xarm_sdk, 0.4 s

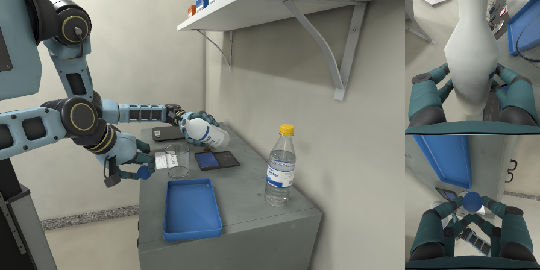R 273 245 114, 0 66 -75, -77 -48 -42, 25, tips 19 -20 130, 19 21 131, -19 5 130, -19 -5 130. L 318 499 124, 93 -35 -9, -26 -46 -85, 58, tips 19 36 131, 19 -37 131, -19 -39 131, -19 38 131. Camera 640 -81 387, -47 80 -38, 86 51 0
right.set_servo_cartesian([273.2, 245.2, 113.6, -150.8, 30.8, -42.3])
right.set_gripper_position(189)
right.move_thumb(18.9, -20.3, 129.8)
right.move_index(18.6, 20.7, 130.6)
right.move_middle(-18.6, 4.6, 130.1)
right.move_ring(-18.6, -4.6, 130.1)
left.set_servo_cartesian([317.7, 498.8, 123.6, -96.2, -31.4, -107.1])
left.set_gripper_position(438)
left.move_thumb(18.5, 36.5, 130.5)
left.move_index(18.6, -37.3, 130.9)
left.move_middle(-18.6, -38.7, 131.0)
left.move_ring(-18.6, 37.8, 130.9)

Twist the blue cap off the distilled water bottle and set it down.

right.set_servo_cartesian([237.0, 282.1, 58.3, -178.4, 44.8, -85.4])
right.set_gripper_position(78)
right.move_thumb(18.7, 6.0, 118.3)
right.move_index(19.6, -20.9, 104.7)
right.move_middle(-18.6, -30.8, 100.3)
right.move_ring(-18.6, 30.8, 100.3)
left.set_servo_cartesian([317.3, 498.5, 120.0, -96.0, -29.5, -107.0])
left.set_gripper_position(323)
left.move_thumb(18.6, 4.5, 120.5)
left.move_index(18.6, 9.5, 112.0)
left.move_middle(-18.6, 10.0, 112.0)
left.move_ring(-18.6, -10.2, 111.9)
